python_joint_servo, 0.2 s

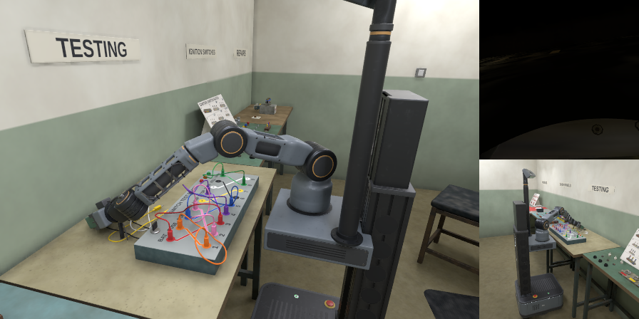R joints -34 65 63 -92 36 -63, 708 305 23, 86 -12 -49, 14 99 0, 29. Torso joints 434. Base. Camera 35 958 532, 27 -90 -34, -96 -29 2
arm.servo_j([-0.592, 1.141, 1.102, -1.612, 0.620, -1.106])
arm.gripper.move(0.029)
torso.move(0.434)
base.move(0.000, 0.000, 0.000)

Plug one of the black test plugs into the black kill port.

arm.gripper.move(0.000)
